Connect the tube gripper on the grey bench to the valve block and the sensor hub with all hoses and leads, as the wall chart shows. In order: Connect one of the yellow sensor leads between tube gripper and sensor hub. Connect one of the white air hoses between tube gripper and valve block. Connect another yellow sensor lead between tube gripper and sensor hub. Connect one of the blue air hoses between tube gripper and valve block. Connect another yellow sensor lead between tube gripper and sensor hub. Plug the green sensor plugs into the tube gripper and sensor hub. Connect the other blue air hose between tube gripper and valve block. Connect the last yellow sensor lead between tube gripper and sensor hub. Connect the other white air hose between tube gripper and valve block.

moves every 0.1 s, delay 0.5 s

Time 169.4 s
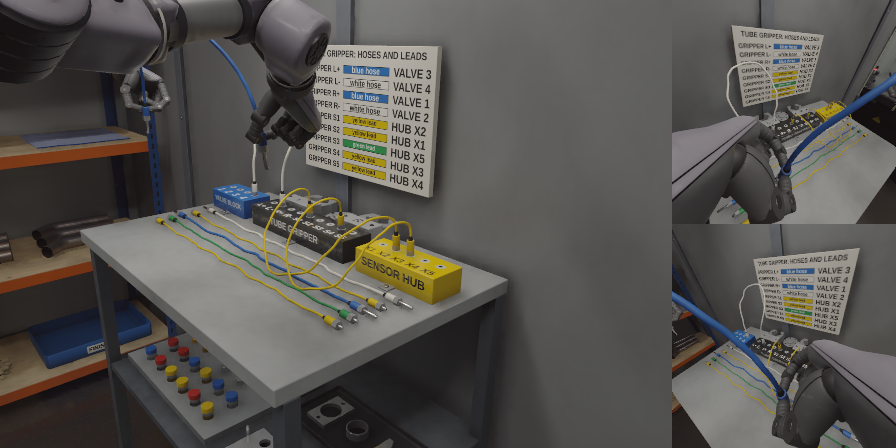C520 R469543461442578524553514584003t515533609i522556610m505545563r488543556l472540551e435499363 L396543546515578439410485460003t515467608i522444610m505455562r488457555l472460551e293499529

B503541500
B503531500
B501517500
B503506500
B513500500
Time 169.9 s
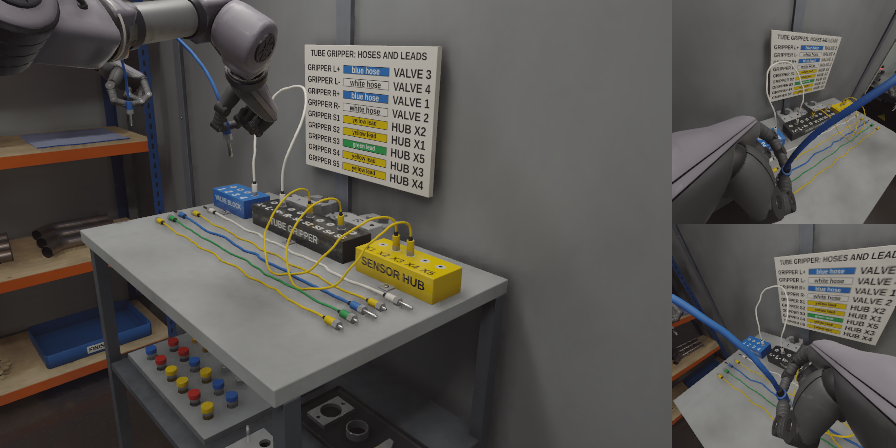C520 R450543487442578524553514583003t515533609i522556610m505545563r488543556l472540551e416499389 L376543573514578439410485460003t515467608i522444610m505455562r488457555l472460551e274499555

B529499500
B543500501
B549500501
B546501501
B536501501
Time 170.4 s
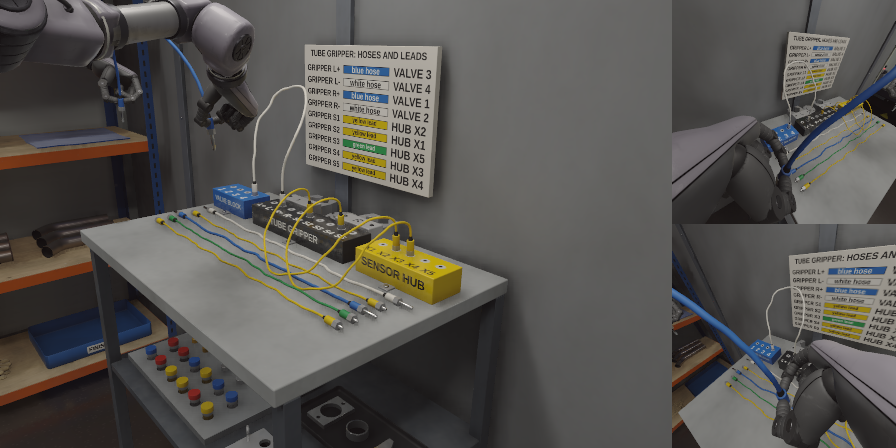C520 R441543499442578524553514583003t515533609i522556610m505545563r488543556l472540551e408499401 L368543585514578439410485460003t515467608i522444610m505455562r488457555l472460551e266499568

B521501501
hold
hold
hold
hold
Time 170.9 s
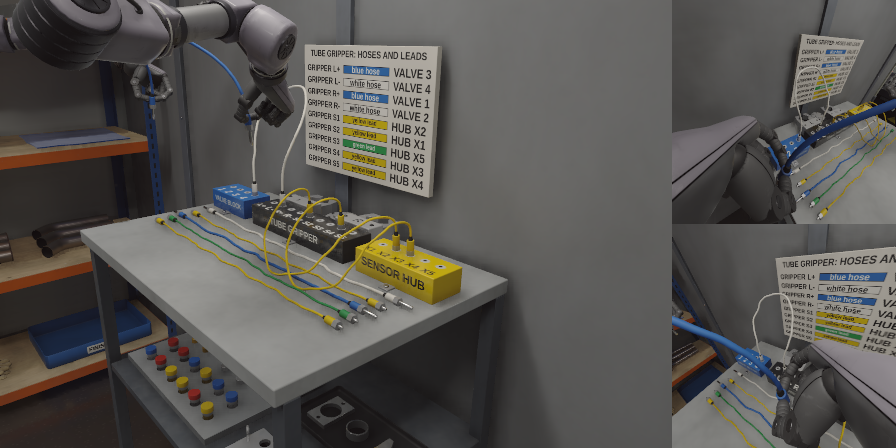C520 R458542513442578524553514584003t515533609i522556610m505545563r488543556l472540551e425499415 L385542599515578439410485460003t515467608i522444610m505455562r488457555l472460551e282499581

hold
hold
Lt500494498r500500501
R506501510500499501500 L510501502499501500500
R515503528501496503500 L528502505497504499500
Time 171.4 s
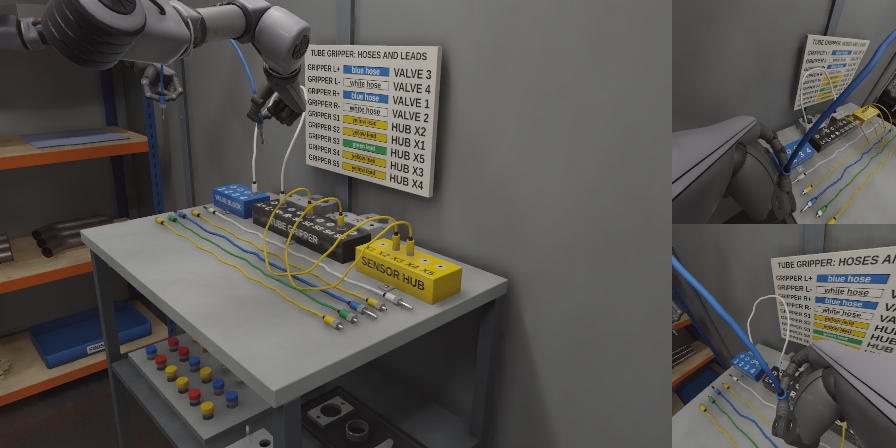C520 R462543517442578524553514584003t515533609i522556610m505545563r488543556l472540551e429499419 L388543602515578439410485459003t515467608i522444610m505455562r488457555l472460551e286499584

R522503543502494504500t501507497 L542502508496506498500t502494497
R523502546502493504500t501508496i499492495 L544502509495507498500t502493497i499508496m500500501
R522502546502493504500t501510496i499491494 L544503508495507498500t502491496i499509494
R522502545502494504500t502511495i499489493 L544502507496507498500t502490496i499510494
R519504547502494504500t503512495i499488492 L545503504496507498500t503489495i499511492
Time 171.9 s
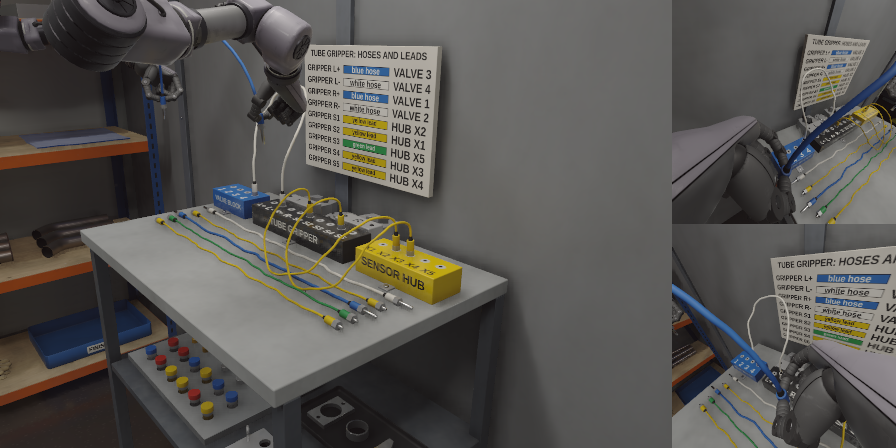C520 R462543518441578523552514584003t515533609i522556610m505545563r488543556l472540551e428501421 L389543602514577438410485460002t514467608i522444610m505455562r488457556l472460551e288501583

R514505548502494503500t503513494i499487491 L544504501496506498500t503488495i499512492
R503507547501495502500 L541507493497504499500
R490510546501497501500 L537510483498503499500
R480513541 L531513476
R474515537500500500500 L525515473
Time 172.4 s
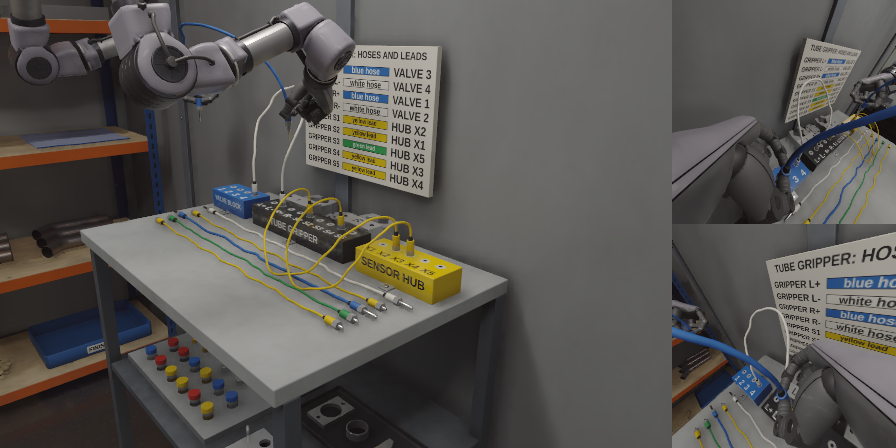C520 R474544542432571519541515590002t514534608i522556610m505545563r488543556l472540551e435517460 L413544606509571430405485473002t514467608i522444610m505455563r488457556l472460551e324517581

R475522531 L521522476
R480533524 L516533482
R487541513 L509541489t503489495
R493545504 L504545495t503486494i499513492
R497540497 L500540499
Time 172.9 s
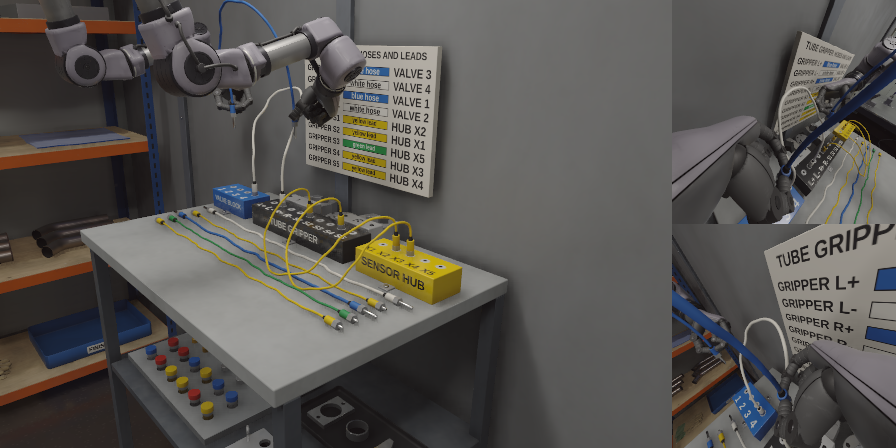C520 R473549568428568515532514594002t513534608i522556610m505545563r488543556l472540551e434516491 L434549600505566425403487482002t514467608i522444610m505455563r488457556l472460551e351519575

R498532492 L499531500
R498523489 L499522500i499514491
R498519489 L500519501
R497516489t504511495i499488493 L500516501
R497513489t503507497i499492495 L500513500
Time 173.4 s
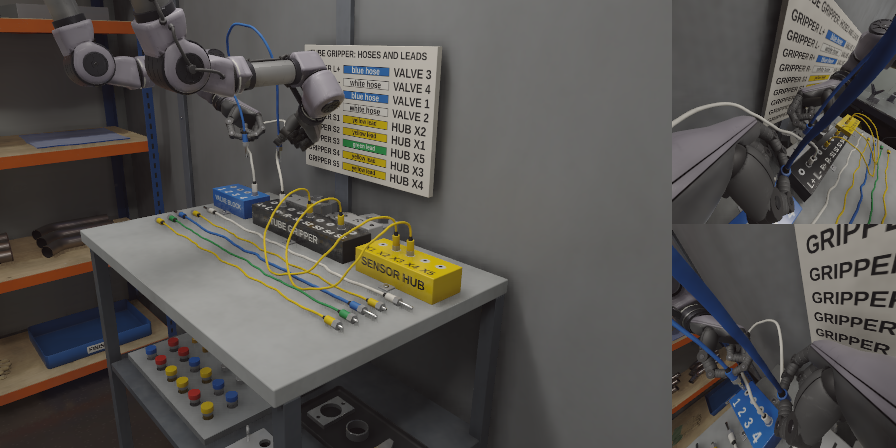C520 R463567578427567515532514594002t513534608i522556610m505545563r488543556l472540551e429515501 L442567591505566425403487482002t514466608i522444610m505455563r488457556l472460551e359518568

R497511489t503506498i499493496 L500511498
R497510490 L500510498
R497508491i499492496 L500507498
Rt502507498 L499504499
Rt502506498i499493496
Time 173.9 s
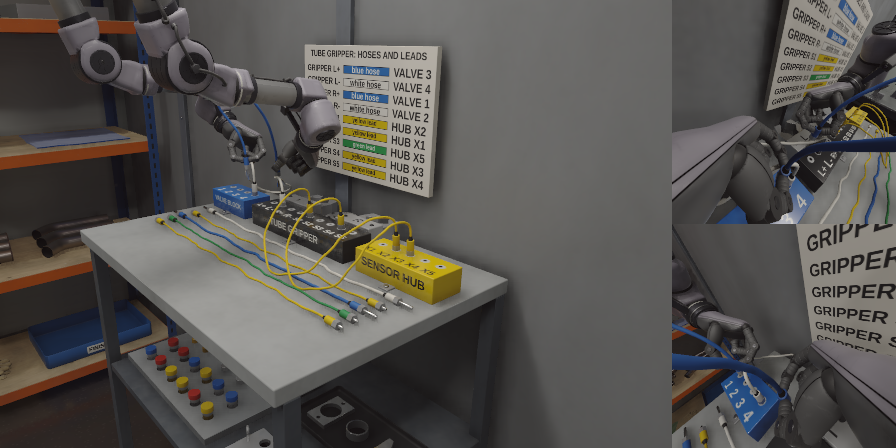C520 R462581574428568515532514594002t513534608i522556610m505545563r488543556l472540551e430516498 L442580592505567426403487481001t513466608i522444610m505455563r488457556l472460551e361517572

R500500500t502507497i499492495
Rt502509497i499490495
Rt502510496i499489494
Rt503511496i499489493
Rt503512495i499488492
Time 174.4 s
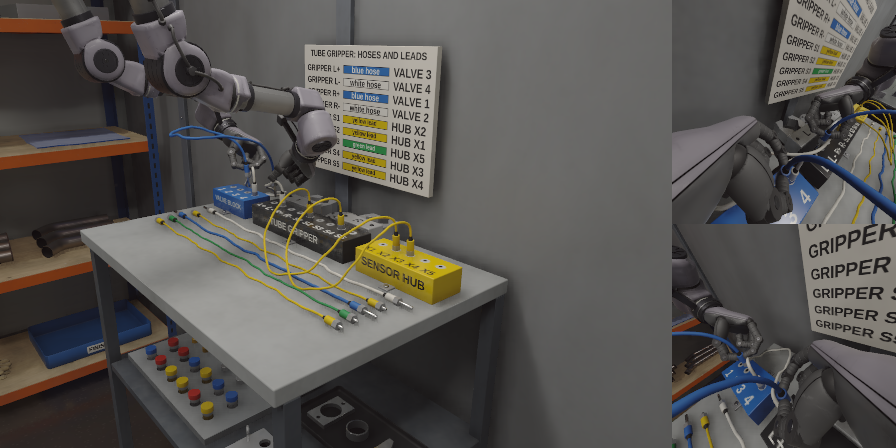C520 R461585569428568515533514594002t514534608i522556610m505545563r488543556l472540551e430517495 L442585592505567426403487481001t512466608i522444610m505455563r488457556l472460551e363517573

Rt503513495i499487492
Rt503513494i499486491
Rt504514494 Lt504489495i499513492
Lt504491497i499511494
Lt504494498i500508496m500500499r500500499
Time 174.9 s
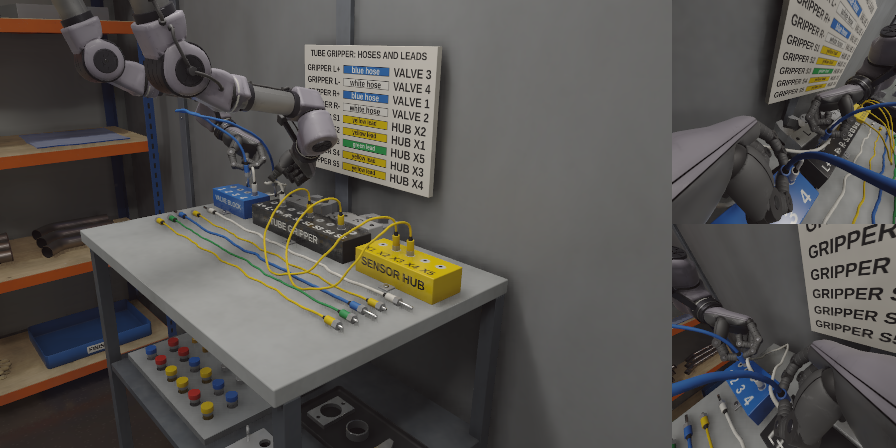C520 R461585569428568515533514594002t514534608i522556611m505545563r488543556l472540551e430516495 L442585592505567426403487481001t512466608i522444610m505455563r488457556l472460551e363517573

hold
hold
hold
Rt503510496i499489493
Rt502508497i499491495
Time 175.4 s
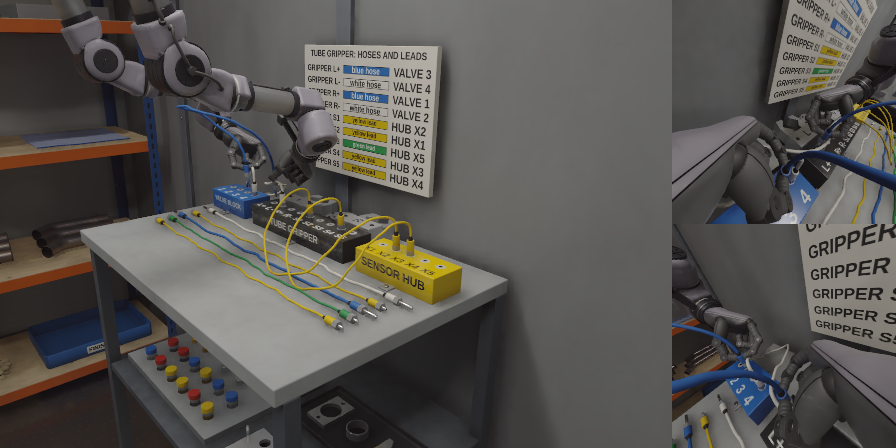C520 R461585569428568515533514594001t514534608i522556611m505545563r488543556l472540551e430516495 L442585592505567426403487481001t513466608i522444610m505455563r488457556l472460551e363517573

R499502499499500501500t502506498i499492496 L500502498499500501500
R499505499497500503500 L500504498499501502500
R499506499496500504500 L500505498499501503500
R499506500497500503500 L500506498499500503500
R499506499497500502500t502508497i499491495 L499507498499500503500t502492497i499509495m500500501r500500501
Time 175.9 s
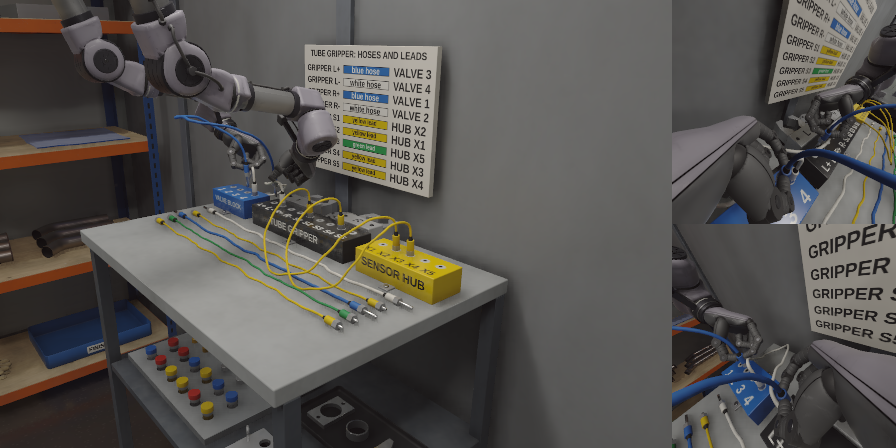C520 R461585569428568515533514594001t514534608i522556611m505545563r488543556l472540551e430516495 L442585592505567426403487481002t514466608i522444610m505455562r488457555l472460551e363517573

R499506498t502510496i499489493 L500506499t503490496i499510494
R500506499t503511496i499488493 L500506499t503489495i499511493
R500506499t503512495i499487492 L499506498t503488495i499513492
R500506498t503514494i499486491 L499506498t504486494i499514491
R500506498i499485490 L500506498
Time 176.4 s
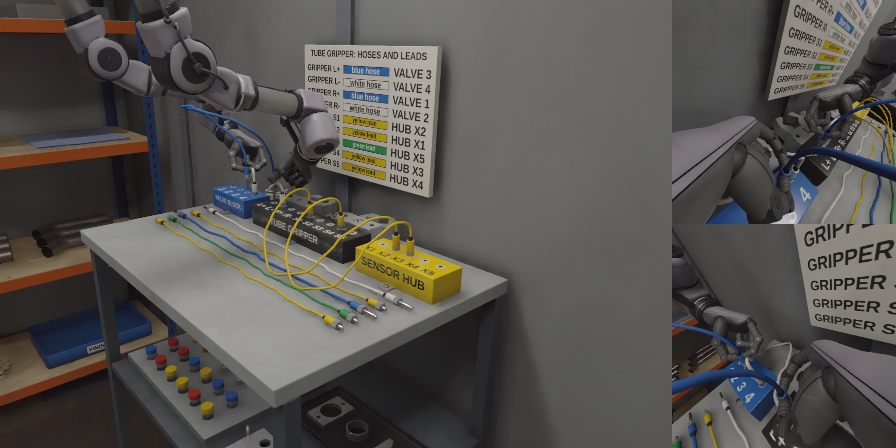C520 R461587569425565512532519593002t514534608i522556611m505545563r488543556l472540551e432515497 L442586591503566425403483482002t514466608i522444610m505455562r488457555l472460551e365516574

R499506498 L499506498
R499505498
hold
hold
hold
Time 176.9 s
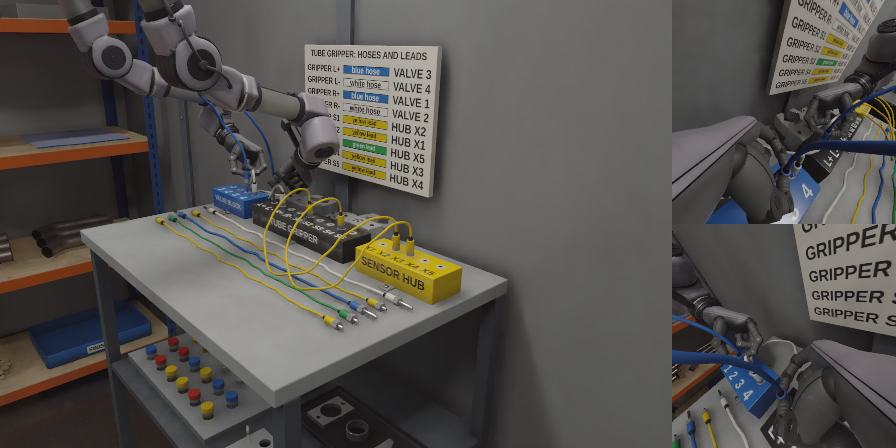C520 R461589569424564511532521592002t515534608i522556611m505545563r488543556l472540551e434514499 L442589591502565424403482482001t513466608i522445610m505455563r488457556l472460551e366515576

hold
hold
hold
hold
R499501497501499496500
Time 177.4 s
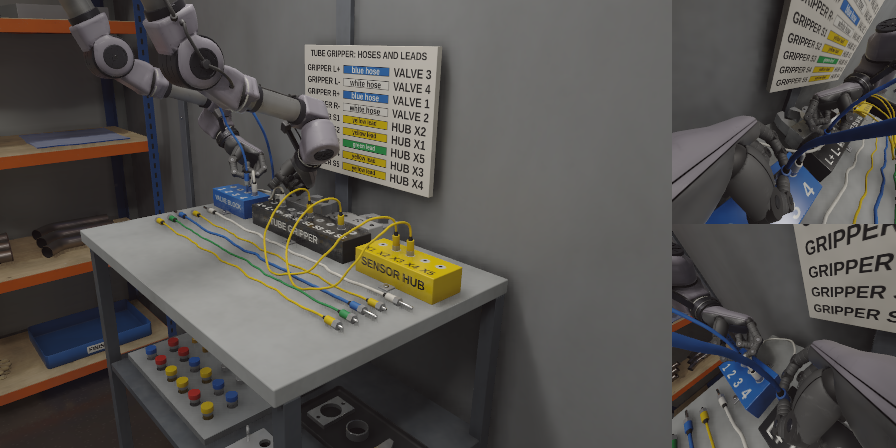C520 R461590569425565511532521592002t515534608i522556611m505545563r488543556l472540551e435514500 L442590591502565424403482482001t513466608i522444610m505455563r488457556l472460551e367515577

R500501497501499491500t502513494i499487491 L500501498501501501500t504487495i499513492
R499501497500500490500t502511495i499488492 L500501498502501501500t503489495i499512493
R500501497500500489500i499488493 L500501498502500501500i499511493
R500501497501500489500t502510496i499489493 L499501498502500501500t503490496i499511494
R500501496501500490500 Li499510494
R501501497500500494500t502509497i499490494 L500501498501500500500t503491496
